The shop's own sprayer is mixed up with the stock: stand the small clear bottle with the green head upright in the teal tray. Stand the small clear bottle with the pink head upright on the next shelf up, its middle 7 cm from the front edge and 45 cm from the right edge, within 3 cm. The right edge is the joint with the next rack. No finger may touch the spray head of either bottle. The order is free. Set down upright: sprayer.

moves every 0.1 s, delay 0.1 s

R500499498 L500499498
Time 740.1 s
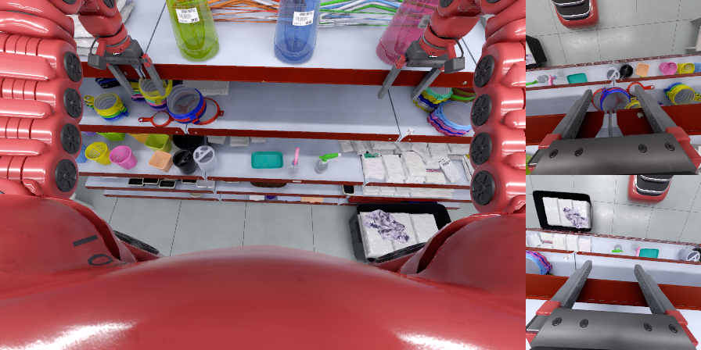C564 R595618366500600500400500503080e594556317 L419622372500600500400500503080e418560323

R505500497501500501500 L497499497501500500500
R512503495503500502500 L492499494
R525507492507500505500 L482499490503500501500
R539512490512501509500 L471499486504500501500
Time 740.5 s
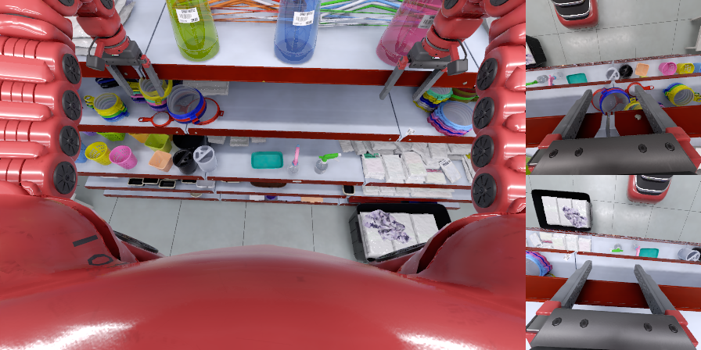C565 R597619365499600501400499503080e595557316 L417622371500600500400500503080e417560322

R550517490516501512500 L460499483505501501500
R555522492519500515500 L452498481505501501500
R553526496520499515500e548539463 L448500481505500500500
R547529501521499515500 L451502482504500499500
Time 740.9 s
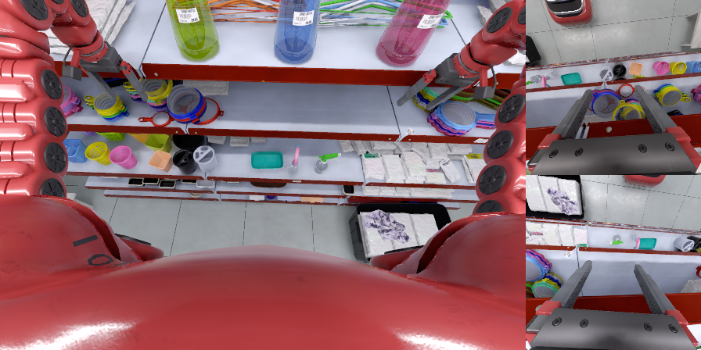C564 R612624363485597518401485502080e608567306 L405622366499600506400499504080e410562315

R537532505523499513500 L459504484
R526536508524500512500 L469505486502500499500
R513541511525500509500 L481504490
R499546514525501505500 L490502493
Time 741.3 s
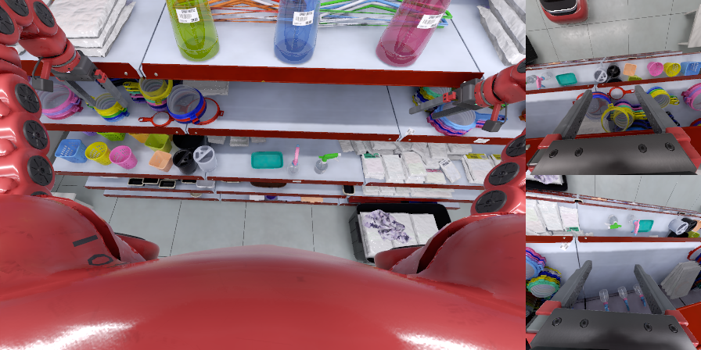C564 R624635365471587540405470495080e621582296 L392623361500600509400500503080e402565309

R489543515523502501500 L496500496
R483531516519503498500e454554496
R482520514515504496500e446544510
R482517511512504496500e443538517
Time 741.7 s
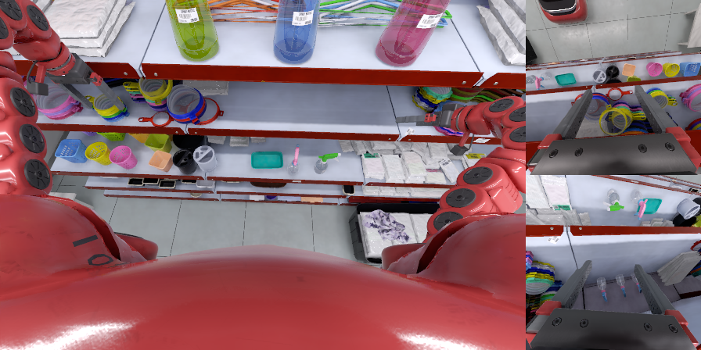C564 R621649370470575559405470489080e614604290 L391624361500600509400500503080e400565307

R481519508510504497500e444535520
R476523507510504496500e436532519
R468528506510505494500e426532518
R460532505511506492500e416537515 Le500497501
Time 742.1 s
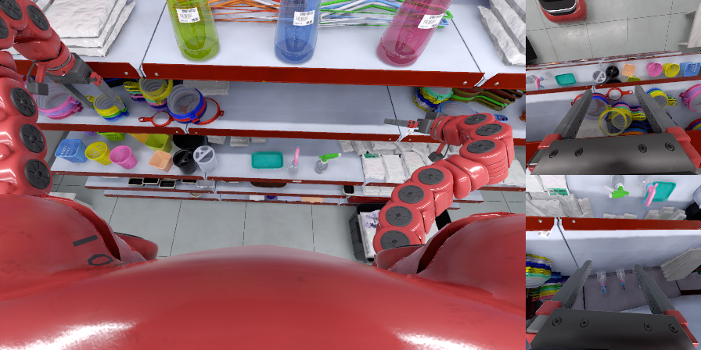C564 R617653373475568568404474490080e596615295 L391624361500600509400500503080e401565307

R450535504512507490500e408544506
R443536503513508488500e405552493
R441534502513508486500e407553480
R443530501512508486500e413546472
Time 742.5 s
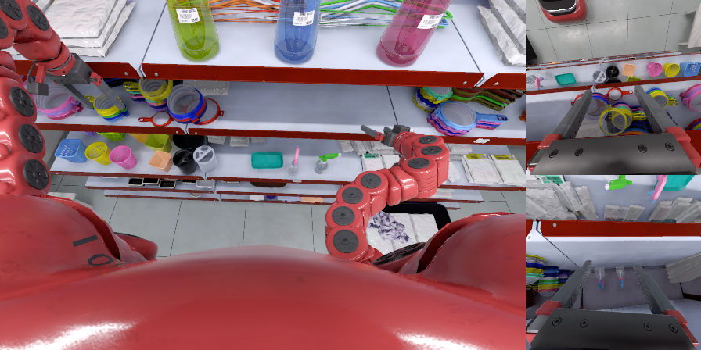C564 R601666375488559580401486496080e569628298 L391624360500600509400500503080e401565307

R452522500510507488500
R463515500508506491500
R478508500
hold
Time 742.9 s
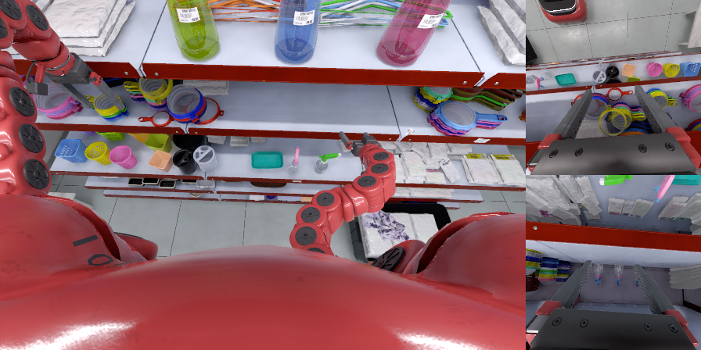C564 R587673375500552586400497502080e545640290 L391624360500600509400500503080e401565307

hold
hold
R500499500
hold
hold
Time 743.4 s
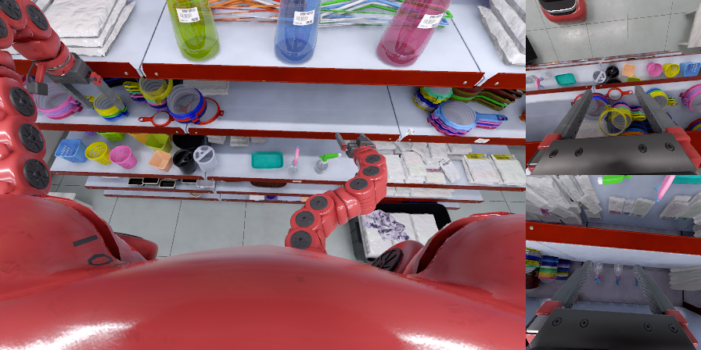C564 R584674375503550587400500503080e541641288 L391624361500600509400500503080e401565307

hold
R501498499 L502497498
R501497499
hold
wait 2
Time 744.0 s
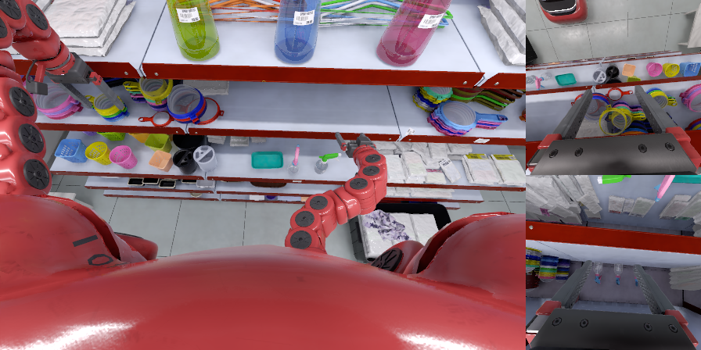C564 R584674375502550587400500503080e541641288 L391623360500600509400500503080e401565307

hold
R501500499
R501502499 L501501498
R501506499e500507500 L501505498e500504501
R501511499e500512500 L501510498e500509501
R501516499e500517501 L501515499e500515502
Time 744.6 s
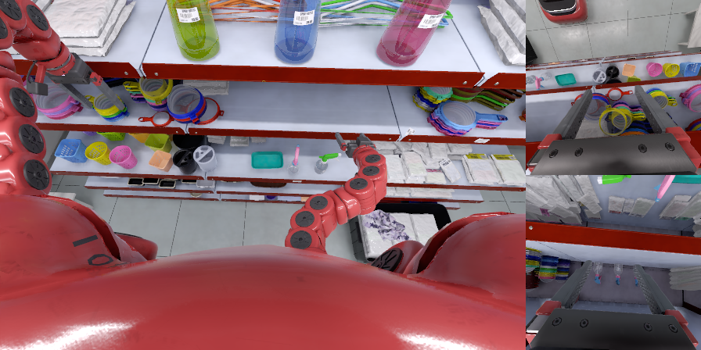C564 R584674375502550587400500503080e541641288 L391624360500600509400500503080e401565307

R501520499e500521501 L501520499e500520502
R501524499e500526501 L501524499e500525502
R501528499e500530500 L501528498e500529502
R501532499e501533500 L501532498e500532501
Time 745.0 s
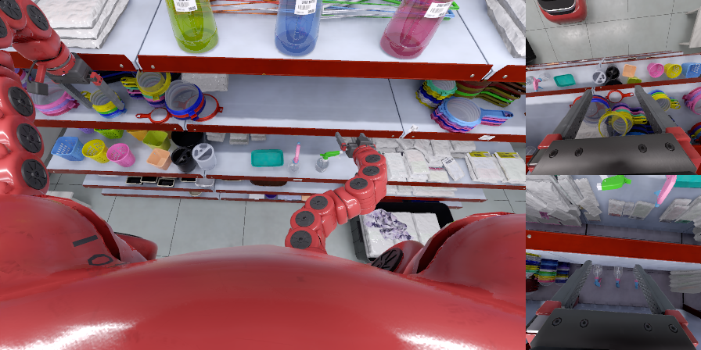C564 R584674375503550587400500503080e541641288 L391624360500600509400500503080e401564307

R501536499e501535499 L501536498e501534501
R501536499e501534499 L501535498e501533501
R501533499e500532500 L501532498e501531501
R500529499e500530500 L501529499e500530502
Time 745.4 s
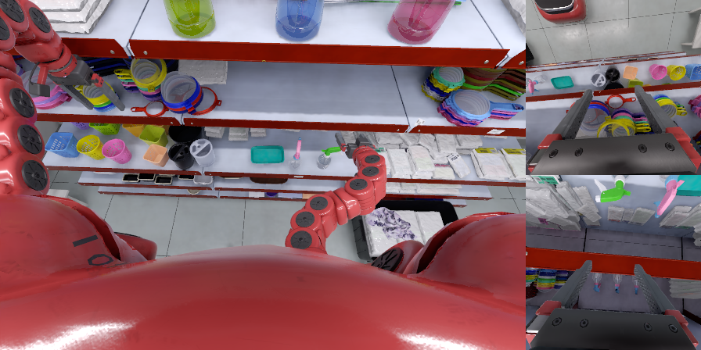C564 R584675375502550587400500503080e541642288 L391625360500600509400500503080e401565307

R500528499e500529500 L501528499e500529502
R500526499e500528500 L501526499e500527502
R501526499e500527501 L501525499e500526502
R501526499e500528501 L501526498e500527502
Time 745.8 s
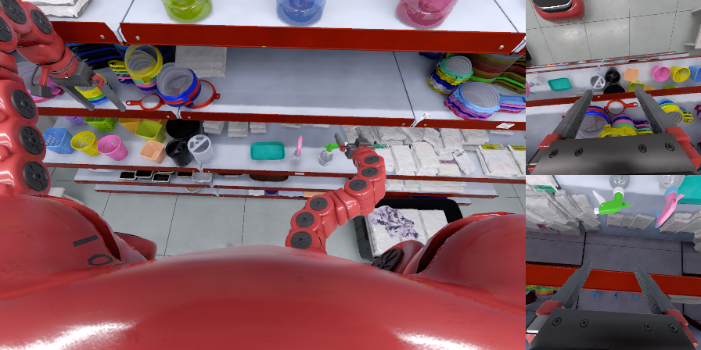C564 R584676375502550587400500503080e541643288 L391625360500600509400500503080e401567307

R501528499e500529501 L501528498e500529502
R501528499e500529501 L501528499e500529502
R501529499e500530501 L500528499e500530502
R501530499e500531500 L500529499e500530502
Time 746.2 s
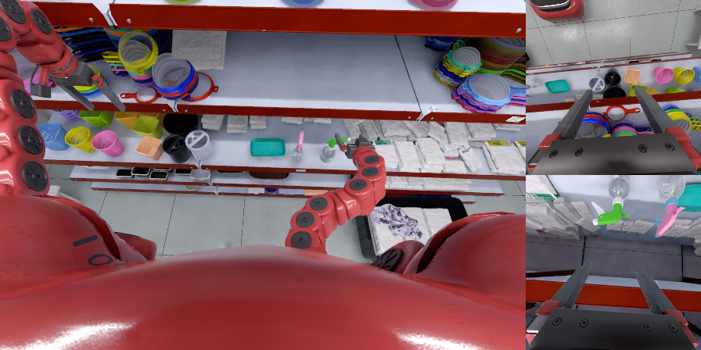C564 R584675375502550587400500503080e541642288 L391625360500600509400500503080e401565307

R501529499e500531500 L501528499e500530502
R501529499e500531500 L501529498e500530502
R500529499e500531500 L501529499e500530502
R500529499e500530501 L501528498e500530502
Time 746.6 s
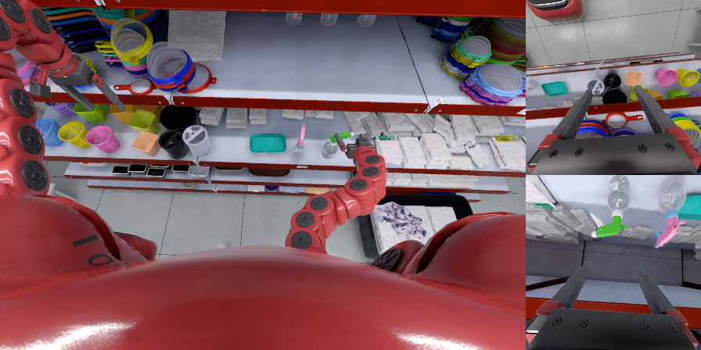C564 R584675375503550587400500503080e541642288 L391625360500600509400500503080e401565307

R500529499e500530501 L501528499e500530502
R501529499e500530501 L501528499e500530502
R501531499e501531500 L501531499e500531502
R501529500e501530500 L501529499e500529501
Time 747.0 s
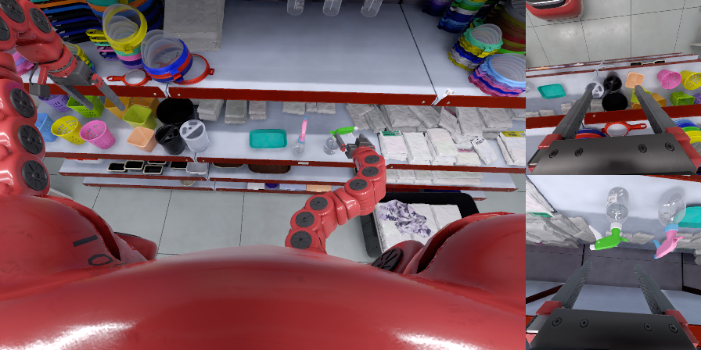C564 R584675375502550587400500503080e541642288 L391625360500600509400500503080e401565307

R501527500e500528501 L501526499e500528502
R501527499e500529501 L501526498e500528501
R501528499e500530501 L501528499e500529502
R500531499e500532500 L501531499e500531501
